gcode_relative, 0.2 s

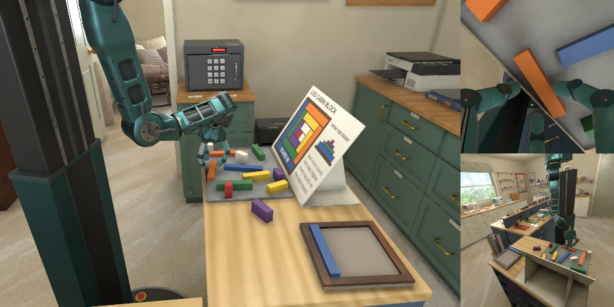R 227 294 50, -8 -1 -100, 61 -79 -4, 49, tips 0 -33 152, 28 16 152, -28 16 152. Base. Camera 476 -660 589, -16 87 -46, 98 18 0

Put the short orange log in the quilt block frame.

G91 G1 X-0.5 Y-1.1 Z-11.5 A0.0 B0.0 C0.0 S42.1
M100 (thumb) 0.0 4.5 -0.5
M100 (index) -4.0 -1.5 0.1
M100 (middle) 4.2 -1.9 0.1
